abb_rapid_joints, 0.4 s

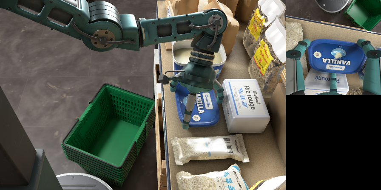R joints 80 45 47 -36 -110 -67, 104 -497 1004, 0 0 -100, 94 -34 0, 141, tips 0 -76 154, 68 39 153, -70 40 152. Torso joints 845. Camera -433 -352 1684, 64 0 -76, -1 -100 -1
MoveAbsJ [80.1,44.7,47.2,-36.4,-110.2,-67.2], vmax, fine, tool0;
g_MoveTo 140.8;
Set_thumb [0.0,-76.4,154.0];
Set_index [68.2,39.4,152.8];
Set_middle [-70.1,40.5,152.2];
Set_torso [844.9];

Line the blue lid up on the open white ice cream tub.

MoveAbsJ [79.9,41.0,66.0,-42.0,-111.3,-91.1], vmax, fine, tool0;
g_MoveTo 125.8;
Set_thumb [0.0,-70.6,155.3];
Set_index [56.1,32.9,155.8];
Set_middle [-56.1,31.4,156.2];
